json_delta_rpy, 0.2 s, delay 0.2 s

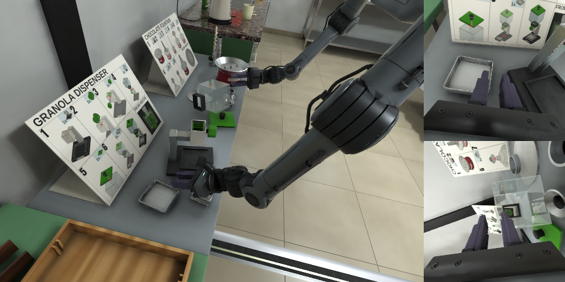R 439 -305 139, 92 38 -13, -17 8 -98, 27. L 526 292 63, 86 -17 -48, -20 -98 0, 24. Base. Camera 390 758 667, 8 -75 -66, -97 -20 11

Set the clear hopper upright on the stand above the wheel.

{"right": {"position": {"x": 5.0, "y": 2.4, "z": -0.7}}}
